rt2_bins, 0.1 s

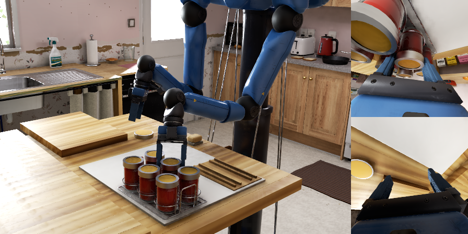R 400 -273 147, 27 -5 -96, 84 50 21, 94. L 608 85 109, 44 29 -85, -55 83 0, 69. Base. Camera 1599 868 669, -75 -58 -30, -62 79 1

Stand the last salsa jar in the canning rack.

0 128 128 128 128 128 128 0 128 128 128 128 128 128 27 128 128 128
